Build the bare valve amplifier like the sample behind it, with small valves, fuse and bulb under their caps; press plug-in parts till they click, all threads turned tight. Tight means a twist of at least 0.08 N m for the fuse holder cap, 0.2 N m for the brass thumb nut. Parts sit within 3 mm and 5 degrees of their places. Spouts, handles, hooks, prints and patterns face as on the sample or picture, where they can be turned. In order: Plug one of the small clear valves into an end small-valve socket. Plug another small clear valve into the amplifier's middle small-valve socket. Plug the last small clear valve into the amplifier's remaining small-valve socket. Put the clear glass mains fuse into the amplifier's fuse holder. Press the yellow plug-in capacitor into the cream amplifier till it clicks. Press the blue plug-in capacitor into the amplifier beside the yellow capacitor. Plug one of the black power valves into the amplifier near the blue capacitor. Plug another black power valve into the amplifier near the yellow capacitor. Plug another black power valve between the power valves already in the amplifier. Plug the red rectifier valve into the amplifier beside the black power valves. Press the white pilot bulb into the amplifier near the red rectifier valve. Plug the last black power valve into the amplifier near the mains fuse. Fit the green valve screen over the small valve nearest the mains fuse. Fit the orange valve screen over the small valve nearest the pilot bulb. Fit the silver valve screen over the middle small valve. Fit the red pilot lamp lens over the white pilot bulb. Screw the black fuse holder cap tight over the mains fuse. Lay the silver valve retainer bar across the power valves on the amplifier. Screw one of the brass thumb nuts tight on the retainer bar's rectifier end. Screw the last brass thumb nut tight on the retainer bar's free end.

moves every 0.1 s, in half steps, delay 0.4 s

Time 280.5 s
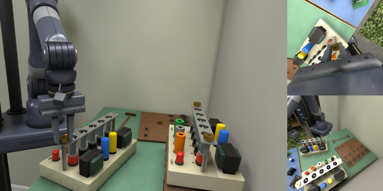C517 R452579384500600500412500452025e414479449

R504500503500606498500
R504500503500604498500
R504500503500606498500
R504500503500604498500
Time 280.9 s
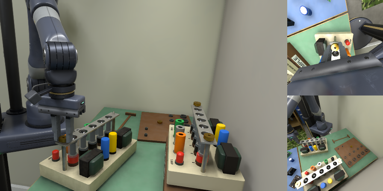C517 R452579384500600500404500527025e414479449

R504500503500602498500
R504500503500606498500
R504500503500606498500
R504500503500604498500
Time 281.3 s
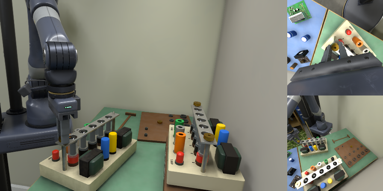C517 R452579384500600500452500588025e414479449

R504500503500604498500
R504500503500582498500
R504500503500540500500
hold
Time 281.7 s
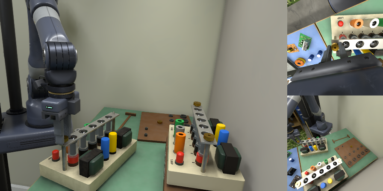C517 R452579384500600500528500596025e414479449

hold
R504500503500498498510
R504500503500498498508
hold
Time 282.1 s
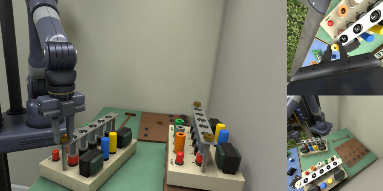C517 R452579384500600500575500566025e414479449

R500500502500500500500
R500500502500494500500
R500498500500456500500
R500498500500416500500
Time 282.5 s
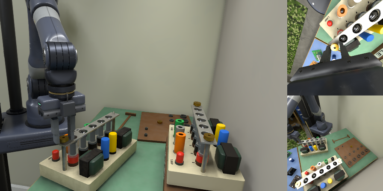C517 R452579384501600500575500566033e414479449

R500500500500400500500
R500500502500398500500
R500500502500398500500
R500500500498396500500
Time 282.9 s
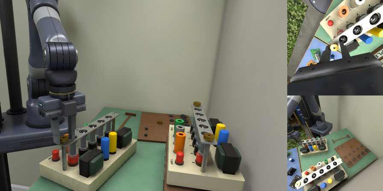C517 R452579384501600500565500576033e414479449

R500500500498394500500
R500498502500396500500
R500498502500398500500
R500500500500398500500
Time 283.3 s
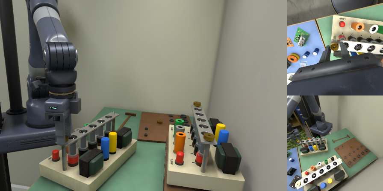C517 R452579384500600501494500600033e414479449

R500500500500396500500
R500500500500396500500
R500500502498394500500
R500500502498396500500
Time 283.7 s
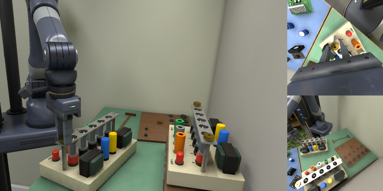C517 R452579384501600500425500566033e414479449

R500498500500396500500
R500498500500396500500
R500500500500396500500
R500500502498396500500
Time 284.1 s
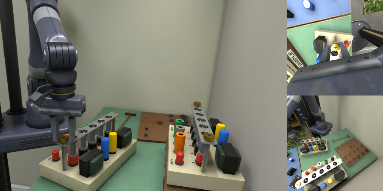C517 R452579384501600500400501494033e414479449

R500500502498396500500
R500498502500396500500
R500500500500398500500
R500500500498394500500
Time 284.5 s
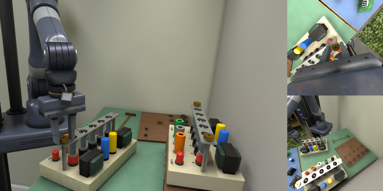C517 R452579384501600500434501425033e414479448

R500500502498396500500
R500498502500396500500
R500498500500396500500
R500500500498396500500
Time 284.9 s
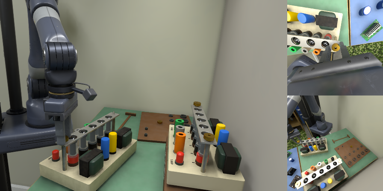C517 R452579384501600501507501400033e414479448

R500500500498396500500
R500500502498396500500
R500500502500398500500
R500498500500402500500
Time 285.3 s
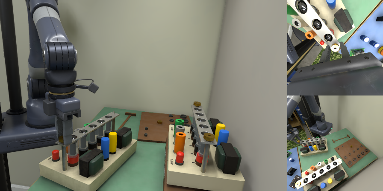C517 R452579384501600501576500435033e414479448

R500498500498440500500
R500500502498478500500
hold
R500500500
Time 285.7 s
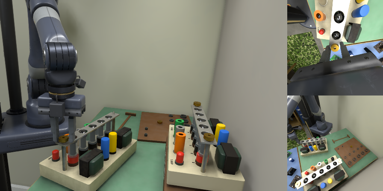C517 R452579384501600501600499508033e414479449

R500498500500500500494
hold
R500500502500502500494
hold
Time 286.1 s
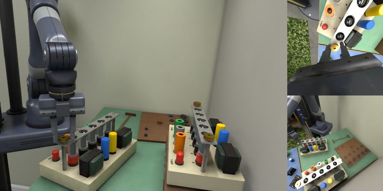C517 R452579384501600500594499534033e414479449

R504500503500500500494
hold
R504500503500508500500
R504500503502544500500
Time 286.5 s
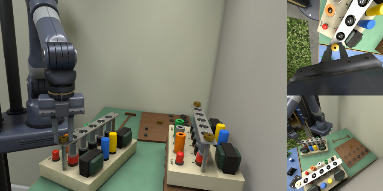C517 R452579384500600500594500534025e414479449

R504500503502582500500
R504500503500600498500
R502500502500606498500
R502500502500606500500
R502500502500608500500
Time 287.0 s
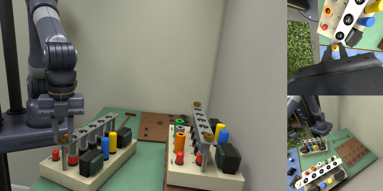C517 R452579384500600500598500521025e414479449

R502500502502604498500
R502500502502606498500
R502500502500606500500
R502500502500604500500
